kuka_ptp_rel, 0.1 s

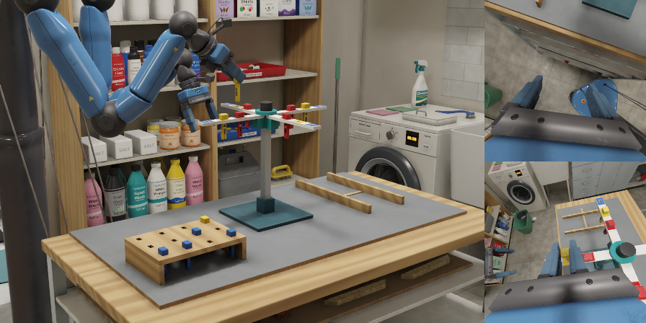R joints -11 21 126 24 -101 163, 566 -26 383, 55 52 -65, 69 -73 0, 19. L joints 4 -8 135 11 -105 143, 422 197 197, 36 -16 -92, -60 -80 -9, 84. Torso joints 825. Base. Camera 843 -1802 612, -14 96 -26, 99 15 0

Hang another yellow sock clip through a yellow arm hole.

R: PTP_REL {A1 -0.14, A2 -0.05, A3 -0.12, A4 -0.13, A5 0.16, A6 -0.01}
R: GRIP(8.9)
L: PTP_REL {A1 0.12, A2 0.03, A3 -0.06, A4 0.07, A5 0.01, A6 -0.08}
